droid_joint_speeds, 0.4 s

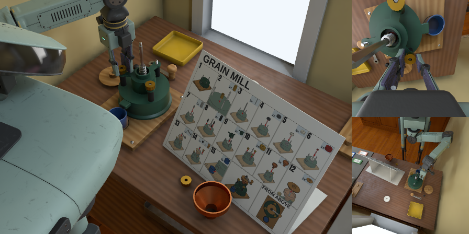R joints -74 110 80 107 67 93 -102, 662 126 147, 0 -1 -100, -91 41 0, 26. Torso joints 610. Base. Camera -171 -456 1004, 61 30 -73, 43 -90 -1

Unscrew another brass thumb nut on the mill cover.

[-0.01, 0.08, 0.06, 0.00, -0.06, -0.08, -2.12, 0.86, 0.003, 0.000, 0.000, 0.000]
